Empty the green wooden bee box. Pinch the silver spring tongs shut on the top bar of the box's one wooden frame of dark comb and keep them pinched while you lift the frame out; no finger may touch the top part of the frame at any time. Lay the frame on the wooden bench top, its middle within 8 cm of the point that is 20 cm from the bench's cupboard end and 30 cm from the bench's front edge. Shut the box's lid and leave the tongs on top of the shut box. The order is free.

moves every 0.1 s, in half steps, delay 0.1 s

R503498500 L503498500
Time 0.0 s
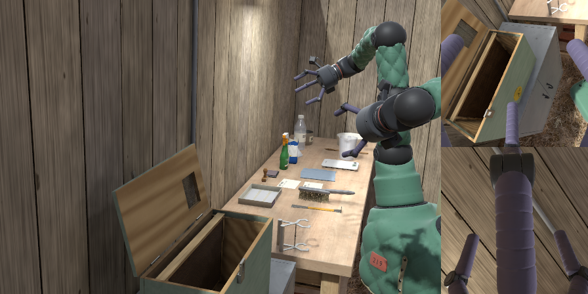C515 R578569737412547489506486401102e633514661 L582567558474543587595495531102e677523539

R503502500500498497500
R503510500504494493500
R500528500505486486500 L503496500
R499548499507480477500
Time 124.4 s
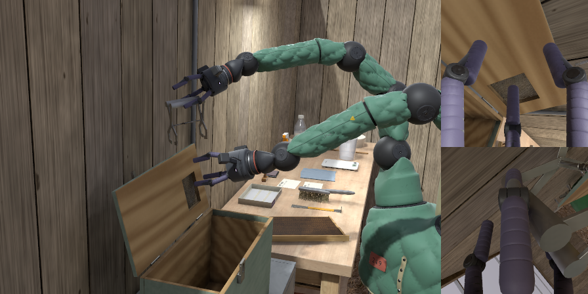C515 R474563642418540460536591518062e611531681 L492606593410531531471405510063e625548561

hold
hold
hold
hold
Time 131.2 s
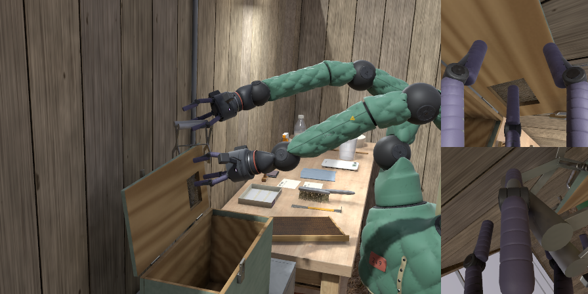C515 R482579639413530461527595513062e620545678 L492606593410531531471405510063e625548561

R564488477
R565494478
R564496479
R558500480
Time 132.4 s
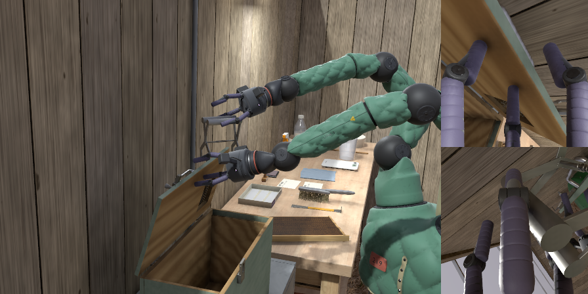C515 R503572632413530461527595513062e638538682 L492606593410531531471405510063e624548561

R504440496514494502500 L519502493
R507456493520492505500 L531508490
R508472491524488506500 L538512488
R509486490527486506500 L542516486
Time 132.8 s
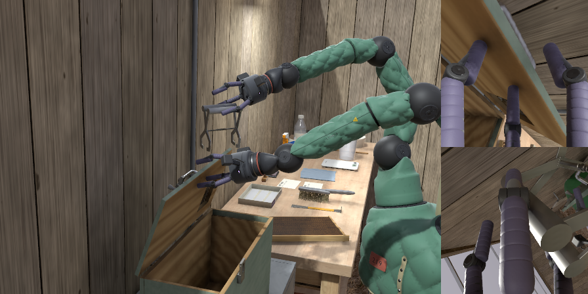C515 R503564631414532460526594521062e635526687 L494607592410531531471405510063e626548560

R508490491527486506500 L543518485
R507496490526486504500 L539518486
R505500491523488504500 L535518488
R505500491523488504500 L531518490
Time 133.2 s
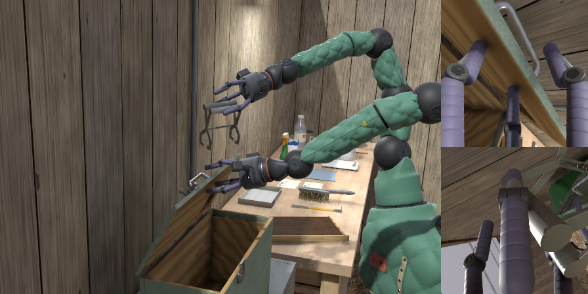C515 R504564630417536458521591537062e633520688 L501611590410531531471405510063e630547558

R508502491520488505500 L529516491
R508504491520488505500 L529516491
R508506491519490503500 L529516491
R508506491521488503500 L529516491
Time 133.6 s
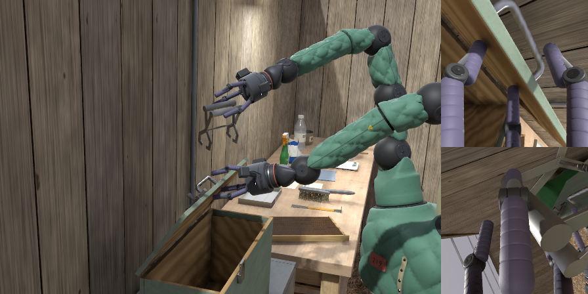C515 R504565628418538457515586548062e632517689 L505614589410531531470405510064e632547557

R511512485533482505500 L539530486
R513524479547472507500 L554550481
R517534472559462509500 L564570479
R518540471563456511500 L565582478
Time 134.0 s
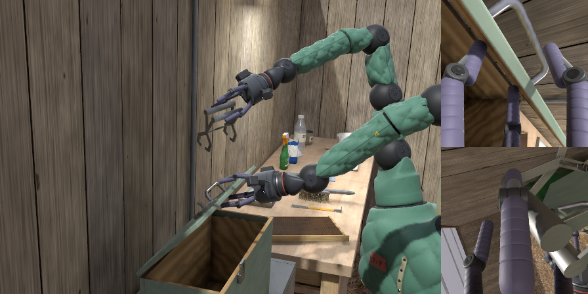C515 R505568626422544455506576564062e630517688 L511620587410531531470405510064e635548555

R518542471563452511500 L556582480
R518544471563450511500 L547578483
R518546471562448512500 L536568487
R518544471560448514500 L531562490
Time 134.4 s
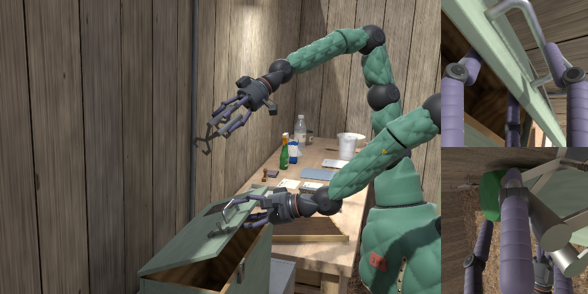C515 R507575621431555453482549585062e626517687 L520634584410531531470405510064e636552552

R520546469559446512500 L524554492
R521546470557446514500 L522548493
R520548472556444512500 L519542493
R520550472556442512500 L522536493
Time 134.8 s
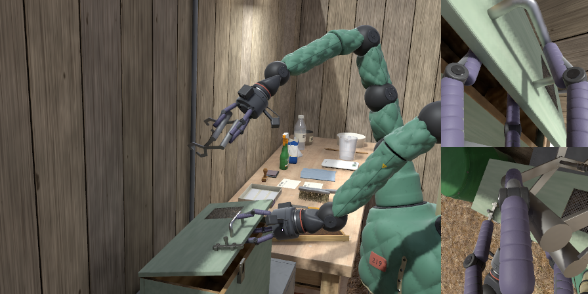C515 R510583617441566454453519587062e621518684 L523643582410531531471405510064e634557551

R518548471554442511500 L522530493
R518548471553440510500 L526522491
R518548473553440510500 L531514490
R520548475551438508500 L536508487500500500497
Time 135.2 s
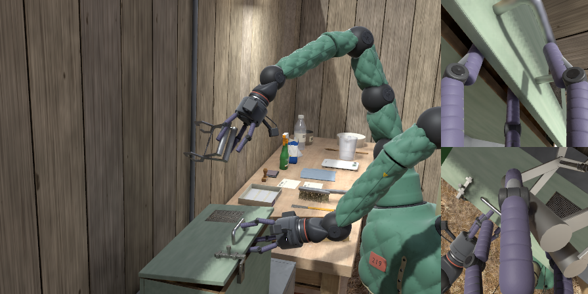C515 R512592612451576457427491568062e616519681 L526649581410531531471405510064e633560550

R520548475550438510500 L537498480500500497500
R518548473549436509500 L536490468498500493492
R517548475547436507500 L531472453495498485500
R516548476547436507500 L518452438493500481486
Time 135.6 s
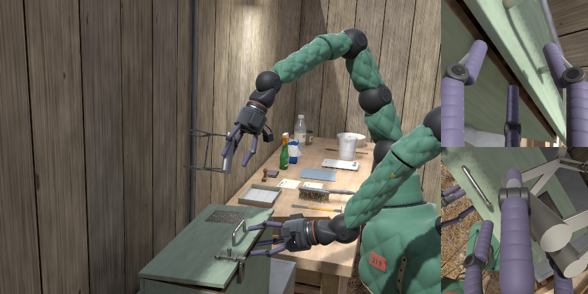C515 R515600608461585464410473534062e609520676 L531649578411532531469405510060e636559547

R514548478546434506500 L505440429492500476500
R515548481547434504500 L494438420490500472494
R513544482543436503500 L478446416488500471500
R511540488540440503500 L465456413488500471493
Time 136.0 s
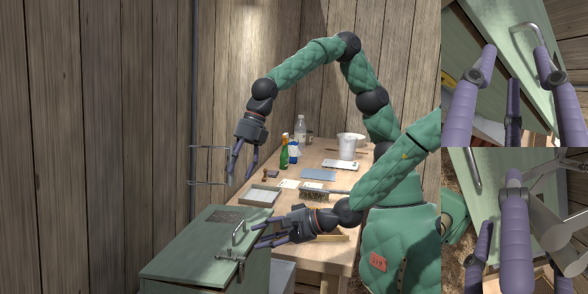C515 R516609605469592474406466492062e603522671 L532640567416545529458411514043e642550544

R509530492533452502500 L457472419490500472500
R507520495523464502500 L453482426491500474500
R505510497516478501500 L458490439492498479500
L466494454493498483500
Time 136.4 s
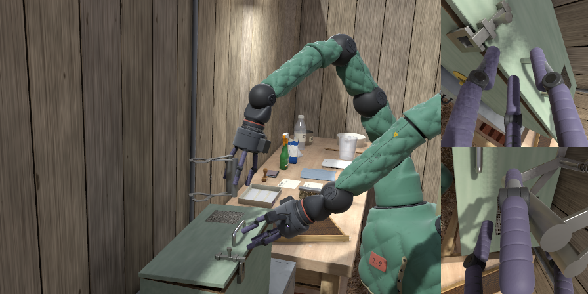C515 R517614603474595483413469462062e598525665 L525636554424559527444419519036e639542539

L477494469494498489500
hold
L498496493
hold
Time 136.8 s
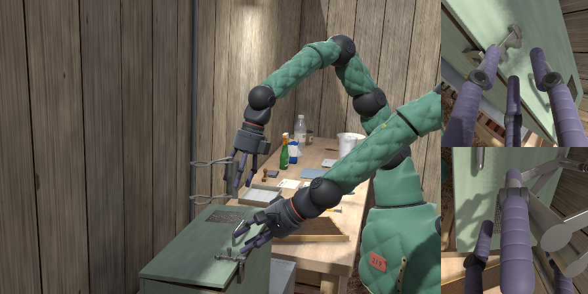C515 R517615603475596485414471459062e597525664 L521636549428564525439423521036e634541536

hold
hold
hold
hold
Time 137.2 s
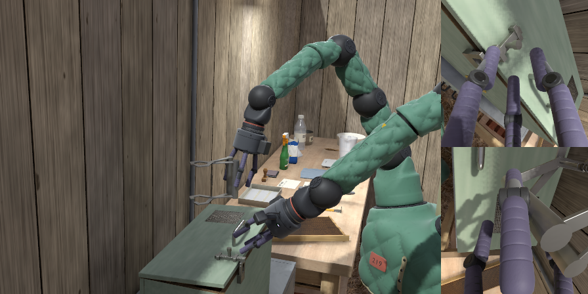C515 R517615603475596485414471459062e597525664 L521636549428564525439424521036e634541536

L504494501
L507494501
hold
hold
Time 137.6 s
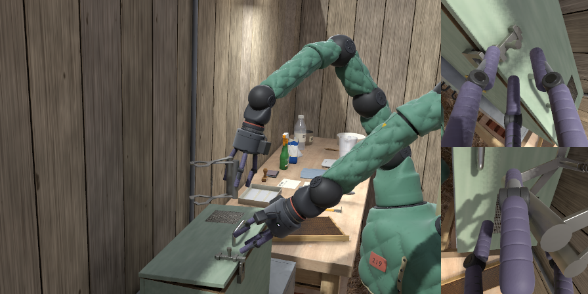C515 R517615603475596485414471459062e597525664 L521635549428564525439424521036e634541536

L504496501
hold
hold
hold
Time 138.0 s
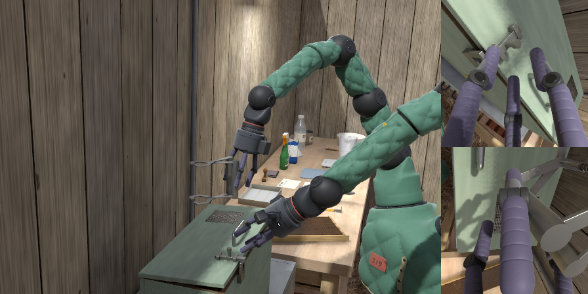C515 R517615603475596485414471459062e597525664 L521635549428564525439424521036e634541536

hold
hold
hold
hold
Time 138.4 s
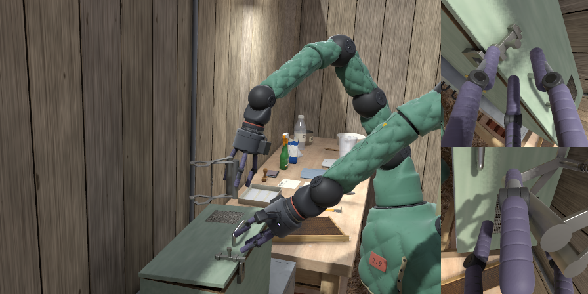C515 R517615603475596485414471459062e597525664 L521635549428564525439424521036e634541536

hold
hold
hold
hold
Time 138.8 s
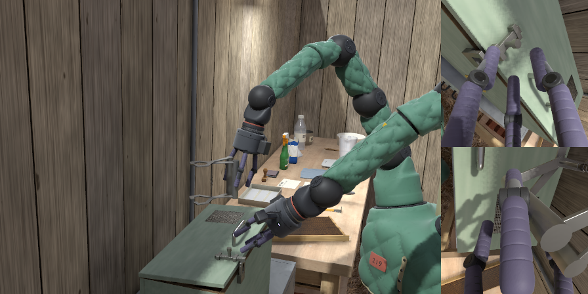C515 R517615603475596485414471459062e597525664 L521635549428564525439424521036e634541536

hold
hold
hold
hold
